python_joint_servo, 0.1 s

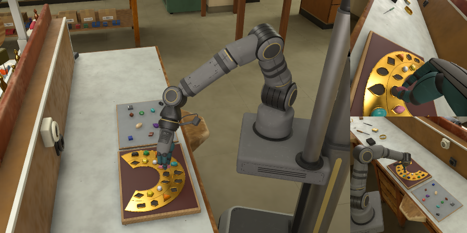R joints -65 23 -36 108 64 43 -90, 390 322 53, 0 0 -100, 19 98 0, 2, tips 13 28 105, 13 48 106, 6 37 55. Torso joints 532. Base. Camera 155 1106 808, 20 -79 -57, -97 -23 -3
arm.servo_j([-1.131, 0.401, -0.627, 1.876, 1.111, 0.757, -1.571])
arm.gripper.move(0.002)
arm.move_thumb(0.013, 0.028, 0.105)
arm.move_index(0.013, 0.048, 0.106)
arm.move_middle(0.006, 0.037, 0.055)
torso.move(0.532)
base.move(0.000, 0.000, 0.000)

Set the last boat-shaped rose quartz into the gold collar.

arm.servo_j([-1.074, 0.507, -0.564, 1.732, 1.108, 0.901, -1.669])
arm.gripper.move(0.001)
arm.move_thumb(0.014, 0.036, 0.102)
arm.move_index(0.015, 0.040, 0.103)
